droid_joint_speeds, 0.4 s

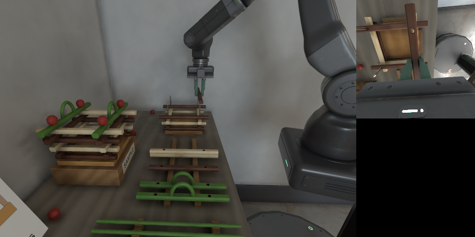R joints 14 36 89 1 55 58, 511 -180 172, 0 1 -100, -95 -30 0, 17. Torso joints 428. Base. Camera 331 597 397, 31 -86 -40, -94 -34 -1

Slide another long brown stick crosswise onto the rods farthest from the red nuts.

[0.06, 0.06, -0.02, 0.00, -0.04, -0.03, 0.92, 0.000, 0.000, 0.000, 0.000]
